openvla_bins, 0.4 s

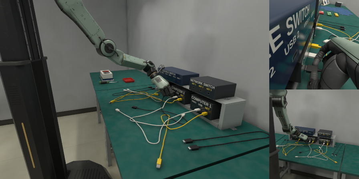R 245 44 1066, 47 82 34, 20 28 -94, 5, tips 21 39 128, 26 72 132, 8 54 76, -13 52 67. Base. Camera 1211, -2 -95 -30

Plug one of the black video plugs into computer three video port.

131 127 130 135 128 130 0 130 134 124 130 123 123 128 128 128 128 128 128 128 128 128
